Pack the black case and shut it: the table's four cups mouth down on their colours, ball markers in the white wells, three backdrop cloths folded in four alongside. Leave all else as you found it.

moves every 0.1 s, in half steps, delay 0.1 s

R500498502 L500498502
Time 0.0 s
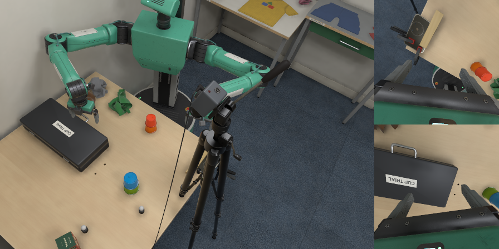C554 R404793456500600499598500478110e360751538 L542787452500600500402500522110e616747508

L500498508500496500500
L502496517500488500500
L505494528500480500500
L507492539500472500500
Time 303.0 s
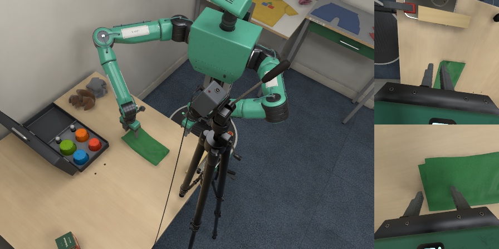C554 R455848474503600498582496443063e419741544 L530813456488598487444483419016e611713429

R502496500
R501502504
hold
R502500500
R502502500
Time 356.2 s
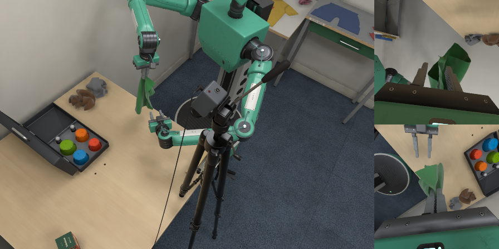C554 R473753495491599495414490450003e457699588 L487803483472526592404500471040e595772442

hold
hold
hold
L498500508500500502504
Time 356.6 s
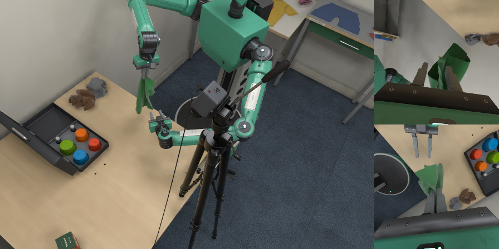C554 R473753495491599495414490450003e457699588 L487803483472526592404500471040e595772442

L495504511500500502508
L489506518
L487508519
L488510522
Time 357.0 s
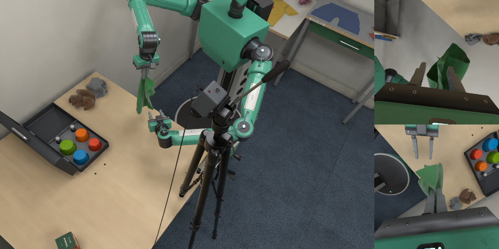C554 R473753495491599495414490450003e457699588 L486805485472525593404499471048e593773443

L490510522
L492506523
L494504523500500500503
L494504523
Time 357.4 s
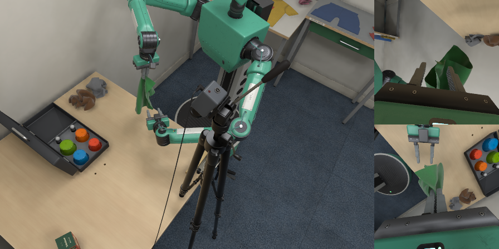C554 R473753495491599495414490450003e457699588 L484807489472525592404500471050e591775444

L494504523
L495502519
L497502514
L500500508
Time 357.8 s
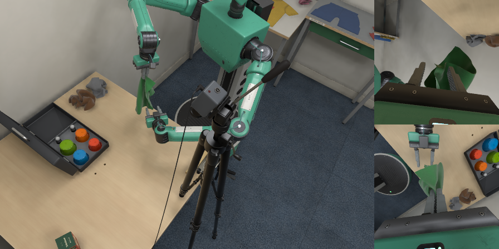C554 R473753495491599495414490450003e457699588 L482808493472525593404500471051e590776445

L501500504
hold
hold
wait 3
L501498502498500500460
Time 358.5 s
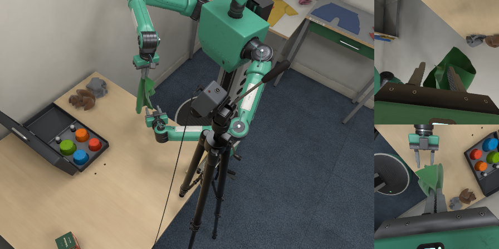C554 R473753495491599495414490450003e457699588 L482808494472525593404500471051e590776445

L501498502498500500460
L501498502500500500460
L501498502500500500490
L501498502500500500495
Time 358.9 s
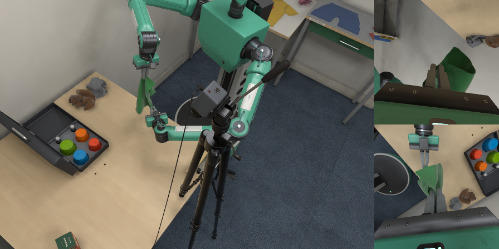C554 R473753495491599495414490450003e457699588 L482808494472526592404500471006e590776445

hold
hold
hold
hold
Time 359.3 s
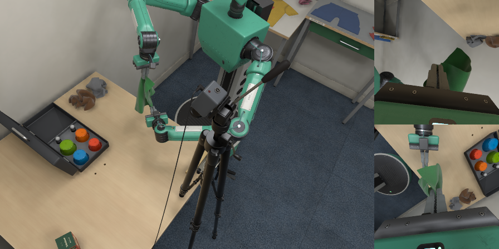C554 R473753495491599495414490450003e457699588 L482808494472526592404500471002e590776445

hold
hold
hold
hold
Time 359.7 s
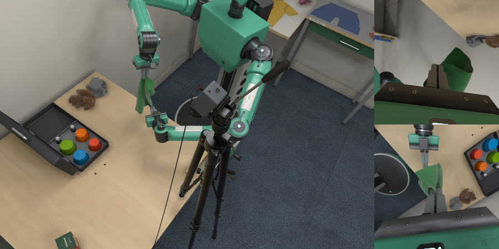C554 R473753495491599495414490450003e457699588 L482808494472526592404500471002e590776445

hold
hold
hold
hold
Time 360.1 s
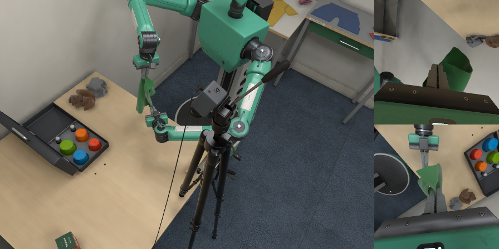C554 R473753495491599495414490450003e457699588 L482808494472526592404500471002e590776445

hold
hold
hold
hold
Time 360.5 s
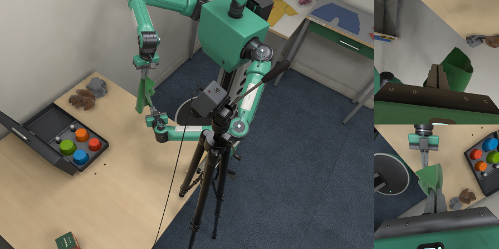C554 R473753495491599495414490450003e457699588 L482808494472526592404500471002e590776445

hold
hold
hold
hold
R498504508495500497500 L504490491492498498500
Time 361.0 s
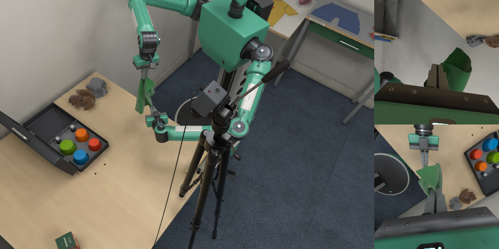C554 R473753495491599495414490450003e457699588 L482808494472526592404500471002e590776445

R496508516491502494500 L509482480485498494500
R490514524488502489500 L514472468477496492500e512446476
R488518530485502484500 L518468461471496491500e517434473
R488520532484502482500 L519464455469494490500e517430473
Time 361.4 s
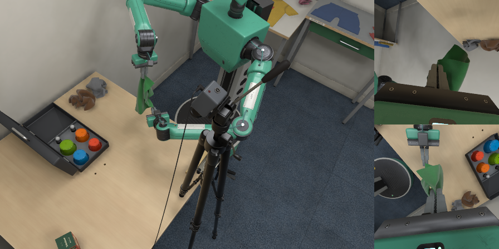C554 R471756499498599487413492452003e452703597 L485804487471540587405500468002e594766440

R488520530484502483500 L519464455468494488500
R489520528484502483500 L519464457470494488500
R491522527484502483500 L519460457470496488500
R492526523484502483500 L515460465470496488500
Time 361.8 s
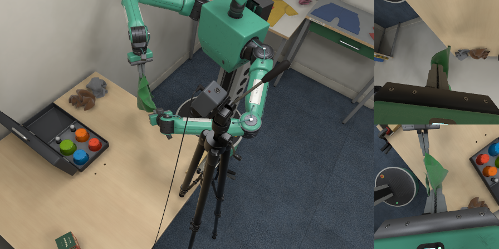C554 R468760504510596476411497454003e446711609 L489796478472561574407500464002e597752436

R493528521483500485500 L512460468468494486500
R493530519483498487500 L511460474468494486500
R494532515482496489500e487538542 L508456475470494486500
R497534512482496489500 L508454477470494486500
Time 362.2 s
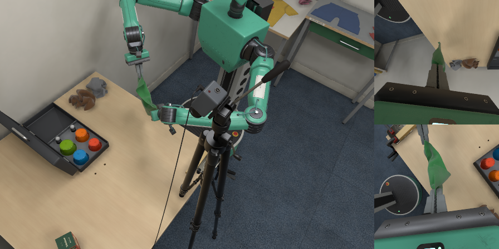C554 R467767508519591464412500453003e442719620 L491788472475578558408501460002e598739434

R497534512482496489500 L508454477470494486500
R498536510482496489500 L509454480470494486500
R499536506480496491500 L509454480470494486500
R504534501480498489500 L506450485470494486500
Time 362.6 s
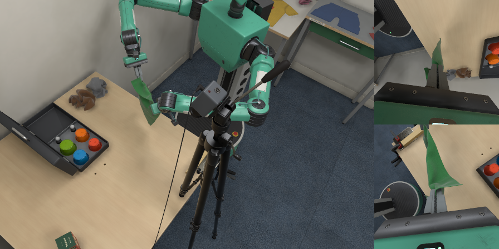C554 R466775509527584453413500450003e441728628 L492779467481590539410500456002e596726436

R507530498480498489500 L504448491472494487500e475438516
R508526494480496489500 L503444497476494488500
R509524490480496489500 L501440502478496488500
R512524484481496487500 L500440506478496488500
